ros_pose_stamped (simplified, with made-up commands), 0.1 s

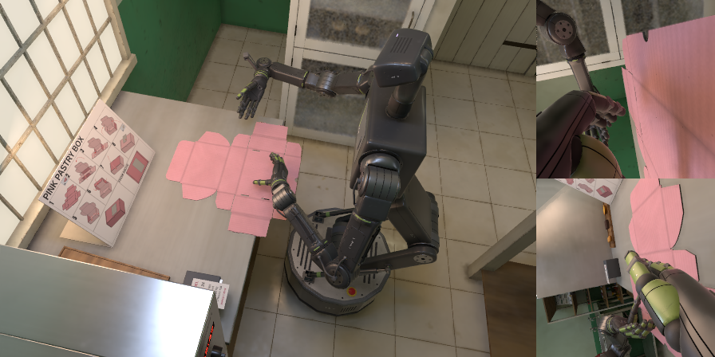R 488 -236 956, -44 78 44, 53 63 -57, 28, tips 56 104 74, 26 141 100, 5 153 101, -17 142 101, -40 123 85. L 394 22 834, 76 -39 -52, 41 91 -8, 96, tips 16 11 123, 21 -105 124, 4 -105 125, -12 -105 122, -28 -103 103. Base. Camera 251 890 2075, 8 -56 -83, -98 -21 4
right_pose: {position: {x: 0.4879, y: -0.2360, z: 0.9558}, orientation: {x: -0.405, y: -0.339, z: -0.151, w: 0.836}}
right_gripper: {position: 0.0284}
right_thumb: {thumb_x: 0.0556, thumb_y: 0.1038, thumb_z: 0.0741}
right_index: {index_x: 0.0262, index_y: 0.1409, index_z: 0.1002}
right_middle: {middle_x: 0.0046, middle_y: 0.1534, middle_z: 0.1015}
right_ring: {ring_x: -0.0172, ring_y: 0.1419, ring_z: 0.1014}
right_little: {little_x: -0.0396, little_y: 0.1231, little_z: 0.0850}
left_pose: {position: {x: 0.3944, y: 0.0225, z: 0.8343}, orientation: {x: 0.166, y: 0.856, z: -0.136, w: 0.471}}
left_gripper: {position: 0.0960}
left_thumb: {thumb_x: 0.0156, thumb_y: 0.0108, thumb_z: 0.1234}
left_index: {index_x: 0.0211, index_y: -0.1046, index_z: 0.1243}
left_middle: {middle_x: 0.0040, middle_y: -0.1054, middle_z: 0.1253}
left_ring: {ring_x: -0.0125, ring_y: -0.1052, ring_z: 0.1216}
left_little: {little_x: -0.0281, little_y: -0.1026, little_z: 0.1032}
base: {forward: 0.0000, left: 0.0000, turn_left: 0.000}

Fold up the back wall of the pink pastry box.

right_pose: {position: {x: 0.5086, y: -0.2317, z: 0.9566}, orientation: {x: -0.414, y: -0.261, z: -0.145, w: 0.860}}
right_gripper: {position: 0.0287}
right_thumb: {thumb_x: 0.0559, thumb_y: 0.1043, thumb_z: 0.0741}
right_index: {index_x: 0.0267, index_y: 0.1437, index_z: 0.0961}
right_middle: {middle_x: 0.0046, middle_y: 0.1535, middle_z: 0.1014}
right_ring: {ring_x: -0.0180, ring_y: 0.1450, ring_z: 0.0973}
right_little: {little_x: -0.0397, little_y: 0.1234, little_z: 0.0847}
left_pose: {position: {x: 0.3835, y: 0.0032, z: 0.8290}, orientation: {x: 0.182, y: 0.842, z: -0.142, w: 0.487}}
left_thumb: {thumb_x: 0.0155, thumb_y: 0.0105, thumb_z: 0.1233}
left_index: {index_x: 0.0211, index_y: -0.1047, index_z: 0.1242}
left_middle: {middle_x: 0.0040, middle_y: -0.1052, middle_z: 0.1253}
left_ring: {ring_x: -0.0125, ring_y: -0.1048, ring_z: 0.1216}
left_little: {little_x: -0.0281, little_y: -0.1040, little_z: 0.1030}
base: {forward: 0.0001, left: 0.0000, turn_left: 0.000}
